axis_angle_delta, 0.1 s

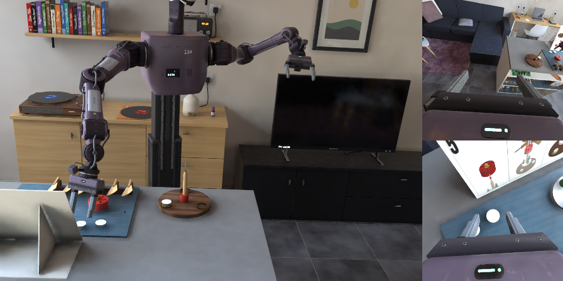R 664 -494 66, 33 -26 -91, -63 -77 0, 60. L 274 551 420, 79 -30 -53, -32 -95 5, 110. Base. Camera 2029 -567 855, -87 34 -36, 34 94 5

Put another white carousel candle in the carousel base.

right position: 0.1 0.0 -0.5; rotation: -0.86 0.06 0.51 0.1
left position: 0.0 0.0 0.0
base: 0.0 0.0 0.0
